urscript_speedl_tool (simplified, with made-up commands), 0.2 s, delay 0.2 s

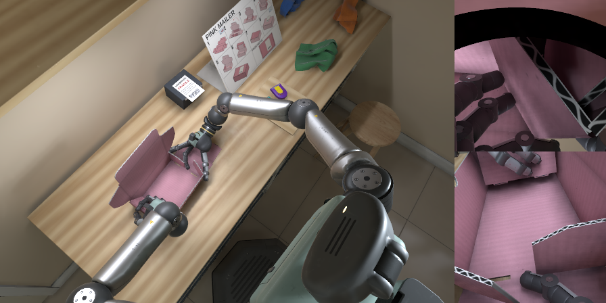R -104 1148 440, -52 41 -75, -80 7 59, 126, tips 0 -96 132, 23 89 140, 0 101 131, -23 -4 139. L -241 1124 273, -57 72 38, -56 0 -83, 36, tips 0 32 147, 23 -32 146, 0 -22 149, -23 18 116. Base. Camera 1999, 5 91 40, 100 -5 0

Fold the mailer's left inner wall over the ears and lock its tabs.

right: speedl(in_tool([0.000, 0.000, 0.000, 0.00, 0.00, 0.00]), a=5)
right: rq_move(0)
right: set_thumb([0.000, 0.000, 0.000])
right: set_index([0.000, 0.000, 0.000])
right: set_middle([0.000, 0.000, 0.000])
right: set_ring([0.000, 0.000, 0.000])
left: speedl(in_tool([0.011, -0.012, 0.013, 0.00, 0.00, 0.00]), a=5)
left: rq_move(194)
left: set_thumb([0.000, 0.000, 0.000])
left: set_index([0.000, 0.000, 0.000])
left: set_middle([0.000, 0.000, 0.000])
left: set_ring([0.000, 0.000, 0.000])
set_base([0.000, 0.000, 0.00])
